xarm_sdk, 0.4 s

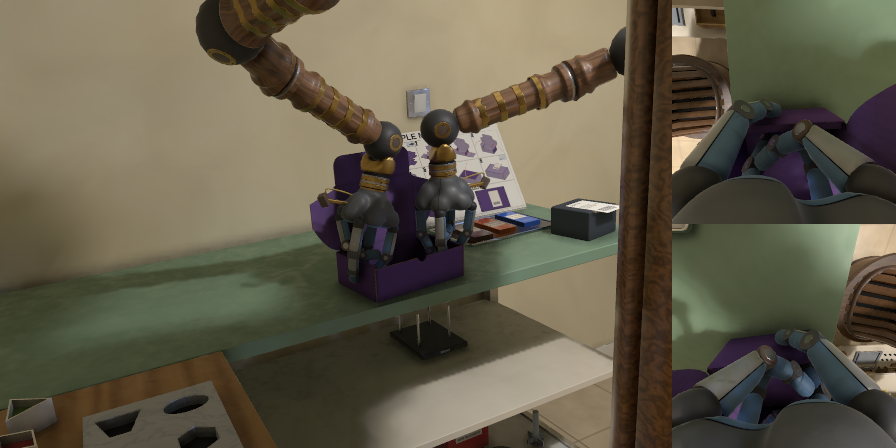R 652 -138 890, -1 -3 -100, -69 72 -2, 0, tips 0 36 120, 3 -7 176, 0 27 179, -21 8 181. L 655 94 894, -2 31 -95, 68 70 21, 0, tips 0 -34 122, 17 -2 179, -3 -20 181, -18 -1 179. Base. Camera -370 563 1299, 89 -38 -25, -41 -91 -9
right.set_servo_cartesian([652.1, -138.0, 890.3, -178.9, -1.6, -136.5])
right.set_gripper_position(0)
right.move_thumb(0.0, 36.3, 119.9)
right.move_index(3.0, -7.4, 176.0)
right.move_middle(0.1, 27.4, 179.3)
right.move_ring(-21.0, 8.4, 181.1)
left.set_servo_cartesian([655.2, 94.0, 893.7, 167.4, -12.9, 138.7])
left.set_gripper_position(0)
left.move_thumb(0.0, -34.3, 121.8)
left.move_index(17.2, -2.0, 178.6)
left.move_middle(-2.9, -20.1, 181.1)
left.move_ring(-18.0, -1.1, 179.1)
base.move(0.0, 0.0, 0.0)

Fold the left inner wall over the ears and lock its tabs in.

right.set_servo_cartesian([651.6, -138.3, 888.0, -178.8, -1.7, -136.6])
right.move_thumb(0.0, 35.6, 121.8)
right.move_index(1.6, -7.1, 176.1)
right.move_middle(0.3, 27.2, 179.4)
right.move_ring(-17.4, 5.3, 179.8)
left.set_servo_cartesian([655.5, 97.3, 895.0, 178.5, -1.6, 140.3])
left.move_thumb(0.0, -34.4, 121.0)
left.move_index(10.4, 2.1, 178.4)
left.move_middle(-4.6, -10.8, 176.6)
left.move_ring(-14.3, 2.9, 178.1)
